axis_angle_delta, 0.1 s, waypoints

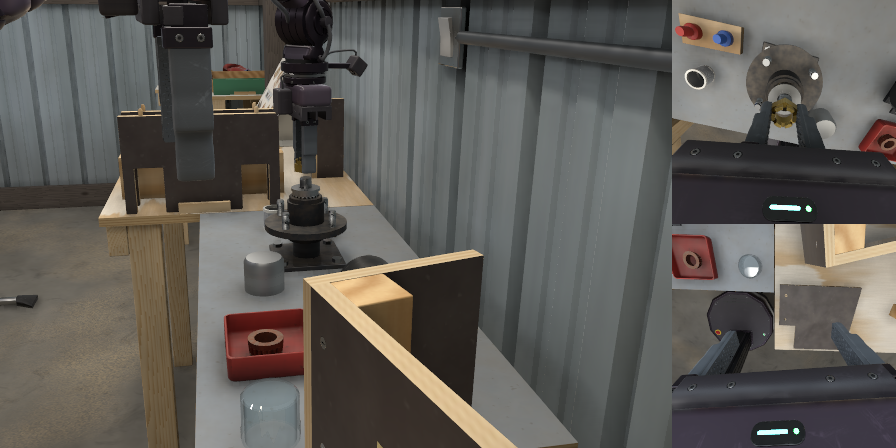R 390 -323 300, 0 0 -100, 14 -99 0, 110. L 538 224 157, 0 0 -100, 19 -98 0, 28. Base. Camera 414 -759 382, 16 94 -31, 99 -17 1

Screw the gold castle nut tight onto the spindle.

right position: 0.0 0.0 0.0; rotation: -0.37 0.08 -0.92 0.3
left position: 0.0 0.0 -1.2; gripper: 1.6
base: -0.1 0.0 0.0
